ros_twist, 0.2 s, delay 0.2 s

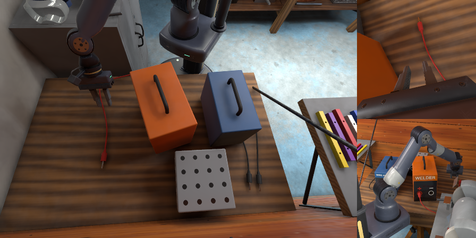R 635 -43 166, 36 28 -89, 56 -83 -3, 30. Base. Camera 773 354 732, -36 -18 -91, -50 87 3

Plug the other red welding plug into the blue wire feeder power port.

twist: {linear: {x: 0.221, y: 0.077, z: -0.080}, angular: {x: -0.04, y: 0.05, z: -0.07}}
gripper: {position: 0.030}
cmd_vel: {linear: {x: 0.000, y: 0.000}, angular: {z: 0.00}}
